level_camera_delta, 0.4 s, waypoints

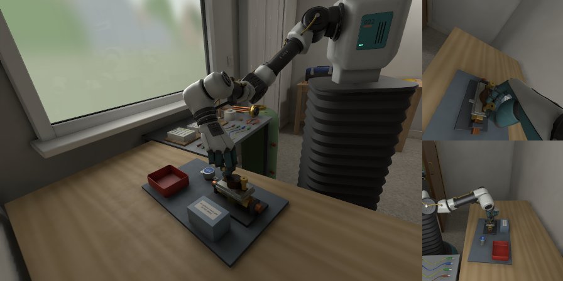R 14 298 472, -1 100 0, 45 1 -89, 9, tips 15 35 124, 24 59 125, 5 59 124, -11 42 56, -22 42 51. Base. Camera 412, -3 40 92, 100 8 0

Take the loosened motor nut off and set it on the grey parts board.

R501500498499499499506t500497500i500504500m500503500r501500500l501499501 B500500500
